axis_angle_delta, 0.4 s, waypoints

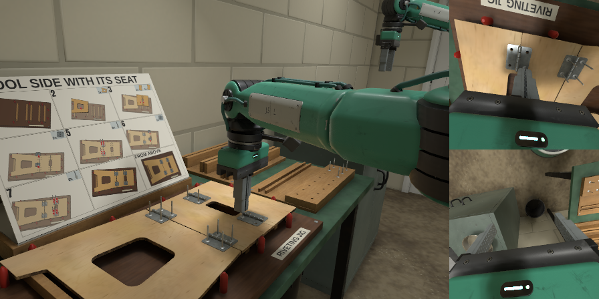R 458 -343 320, 0 0 -100, 0 100 0, 110. L 531 469 56, 0 0 -100, 1 100 0, 2. Base. Camera 218 972 338, 56 -78 -27, -81 -59 4

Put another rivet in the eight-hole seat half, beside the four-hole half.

right position: 0.0 0.0 0.0
left position: 0.0 0.0 -0.2; gripper: 1.7
base: 0.0 0.0 0.0
